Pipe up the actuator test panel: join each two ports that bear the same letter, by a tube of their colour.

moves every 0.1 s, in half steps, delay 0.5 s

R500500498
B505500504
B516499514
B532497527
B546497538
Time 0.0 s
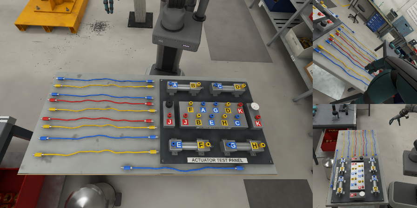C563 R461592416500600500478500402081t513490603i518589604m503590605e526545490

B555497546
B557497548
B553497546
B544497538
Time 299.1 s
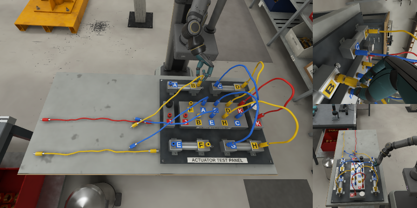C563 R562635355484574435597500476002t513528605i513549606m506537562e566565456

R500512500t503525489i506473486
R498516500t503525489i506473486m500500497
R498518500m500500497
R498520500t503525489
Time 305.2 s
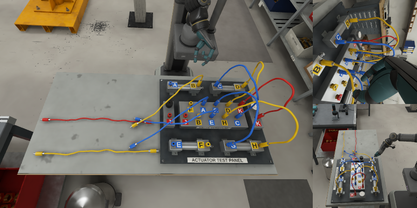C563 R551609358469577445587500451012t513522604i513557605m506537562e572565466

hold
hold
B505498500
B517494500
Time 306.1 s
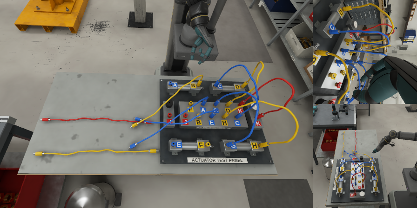C563 R547606354464577447583500444012t513522604i513557605m506537562e570565462

B544484500
R498498502 B533488500
B519494500
hold
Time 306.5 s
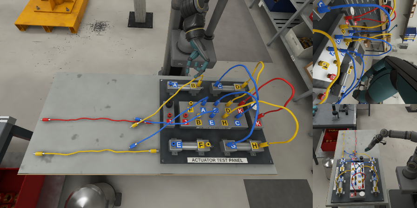C563 R539606333464577447583500444012t513522604i513557605m506537562e563565442

hold
hold
hold
hold
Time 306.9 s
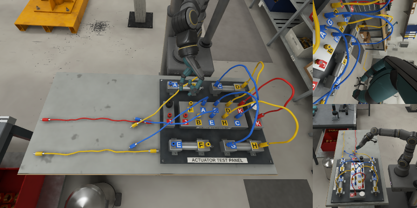C563 R533607318464577448583500444012t513522604i513557605m506537562e558565427

R478516499498506498500
R454536496496514496500
R420562493494520490500
R399580488495522486500
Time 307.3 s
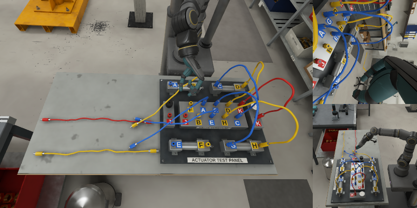C563 R533606319464577447583500444012t513522604i513557605m506537562e558565427

R383594484497526484500
R383604476502530488500
R391610470506538494500
R405612463510542502500
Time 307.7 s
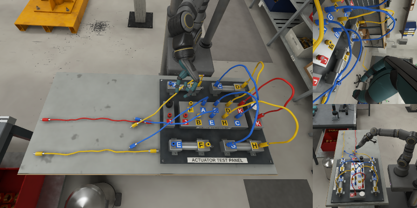C563 R527611318463577448579497439012t513522604i513557605m506537562e556565426

R423604461512542506500
R437592462512538508500
R451576468510528506500
R461560475506518504500
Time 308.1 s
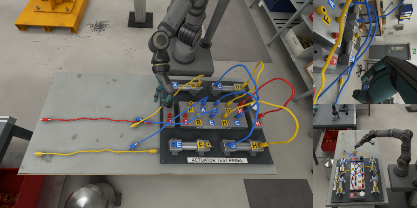C563 R507629314461580455567491426012t513522604i513557605m506537562e547566415

R475536485
R490516492500504502500
hold
hold
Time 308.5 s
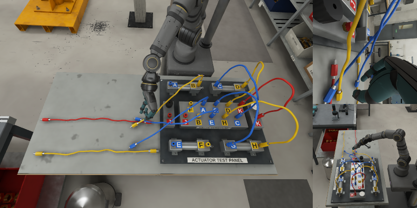C563 R494646309450582471548499412012t513522604i513557605m506537562e539571403

hold
hold
hold
hold
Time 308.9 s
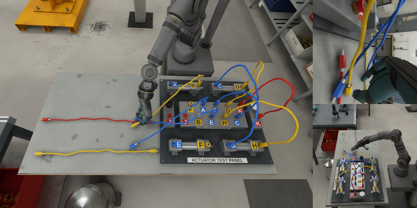C563 R491651307448581474544500410012t513522604i513557605m506537562e537573399

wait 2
R498504498506498504500
R496510494516494507500
R492520488528488513500
R487528484537486519500
R484534487539486519500
R482532489533490517500
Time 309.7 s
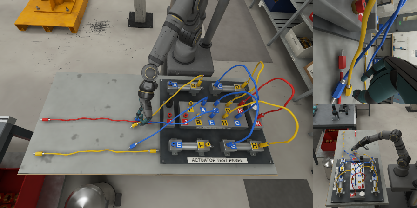C563 R491651307447581475545501411012t513522604i513557605m506537562e537573399

R482526493520494509500
R486520497t500502500i500499500
Rt500504500i500496500
R496506500
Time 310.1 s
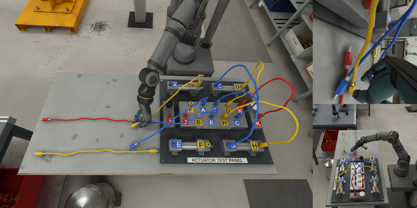C563 R489656305441580486550522417012t513522604i513557605m506537562e540577391

R498502500t500504500i500496500
Rt500503500i500496500
Rt500503500
Rt500499500i500501500
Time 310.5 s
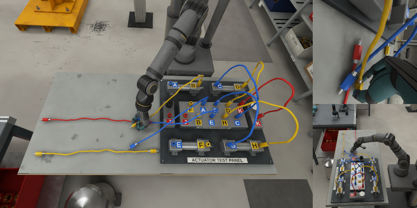C563 R486659304438578491551532420010t513524604i513555605m506537562e540580386

Rt501510497i502491497m500500499
Rt502520492i503481492m500500497
Rt503523491i504479491
R500498500t501514495i502486495m500500497
